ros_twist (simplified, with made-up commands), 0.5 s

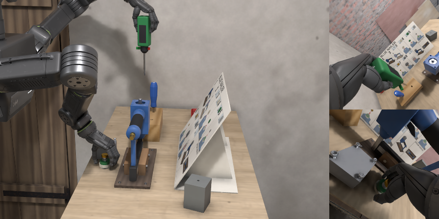R 390 -10 819, 0 0 -100, 100 1 0, 46, tips 13 8 105, 17 69 106, 3 64 105, -11 65 102, -23 66 92. L 485 268 1216, 0 -5 -100, -99 17 0, 36, tips 13 -17 104, 18 -65 106, 3 -66 105, -10 -59 102, -23 -61 92. Base. Camera 661 -1251 1463, -6 94 -34, 100 7 2

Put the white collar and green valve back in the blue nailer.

right_twist: {linear: {x: 0.000, y: 0.000, z: 0.000}, angular: {x: 0.00, y: 0.00, z: 0.00}}
right_gripper: {position: 0.031}
right_thumb: {thumb_x: 0.000, thumb_y: 0.013, thumb_z: 0.000}
right_index: {index_x: 0.000, index_y: -0.015, index_z: 0.000}
right_middle: {middle_x: 0.000, middle_y: -0.007, middle_z: 0.000}
right_ring: {ring_x: 0.000, ring_y: -0.015, ring_z: 0.000}
right_little: {little_x: -0.001, little_y: -0.018, little_z: 0.000}
left_twist: {linear: {x: 0.000, y: 0.000, z: 0.000}, angular: {x: 0.00, y: 0.00, z: 0.00}}
left_gripper: {position: 0.021}
left_thumb: {thumb_x: 0.000, thumb_y: 0.000, thumb_z: 0.000}
left_index: {index_x: 0.000, index_y: 0.000, index_z: 0.000}
left_middle: {middle_x: 0.000, middle_y: 0.000, middle_z: 0.000}
left_ring: {ring_x: 0.000, ring_y: 0.000, ring_z: 0.000}
left_little: {little_x: 0.000, little_y: 0.000, little_z: 0.000}
cmd_vel: {linear: {x: 0.000, y: 0.000}, angular: {z: 0.000}}
